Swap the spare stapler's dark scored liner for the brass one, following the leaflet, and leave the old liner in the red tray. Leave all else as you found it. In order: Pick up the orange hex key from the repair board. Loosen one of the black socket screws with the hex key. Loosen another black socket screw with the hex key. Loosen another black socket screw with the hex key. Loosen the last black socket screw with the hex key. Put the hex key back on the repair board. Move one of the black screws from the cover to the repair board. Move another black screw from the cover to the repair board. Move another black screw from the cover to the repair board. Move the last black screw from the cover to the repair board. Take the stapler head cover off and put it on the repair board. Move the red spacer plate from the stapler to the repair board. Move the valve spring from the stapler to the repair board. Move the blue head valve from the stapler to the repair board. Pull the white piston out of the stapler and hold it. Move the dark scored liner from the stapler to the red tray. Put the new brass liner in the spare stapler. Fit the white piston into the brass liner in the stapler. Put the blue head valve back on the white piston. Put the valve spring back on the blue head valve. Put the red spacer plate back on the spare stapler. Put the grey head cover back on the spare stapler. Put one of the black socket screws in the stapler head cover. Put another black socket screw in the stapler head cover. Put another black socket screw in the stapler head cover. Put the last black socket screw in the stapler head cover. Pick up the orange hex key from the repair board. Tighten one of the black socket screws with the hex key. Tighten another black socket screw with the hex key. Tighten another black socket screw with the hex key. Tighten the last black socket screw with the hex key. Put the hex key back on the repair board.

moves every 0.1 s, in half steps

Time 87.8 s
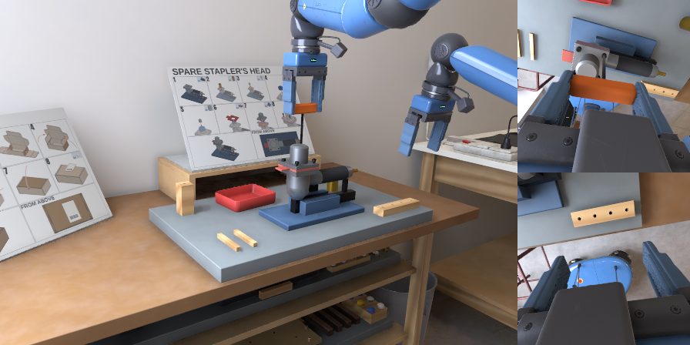C516 R597558509489598517583500555094e655522442 L528537511500600500573500568075e555481436

L500502500500392500500
L500502500500392500500
L500502500500392500500
L500502500500394498500
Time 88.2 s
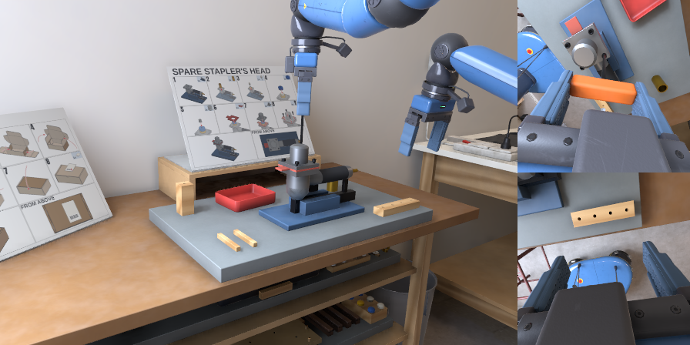C516 R597558509489598517583500555094e655522442 L528537511500600500499500600075e555480436

L500502498500394500500
L500502498500392500500
L500502500500392500500
L500502500500394500500
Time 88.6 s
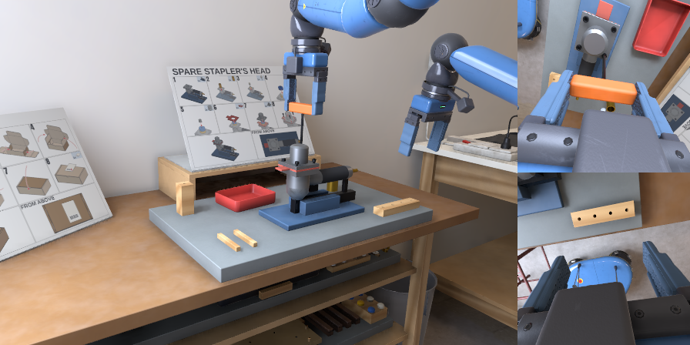C516 R597558509489598517583500555094e655522442 L528537511500600500425500567075e555480436

L500502500500394500500
L500502500500394500500
L500502500500402500500
L500494498500440500500
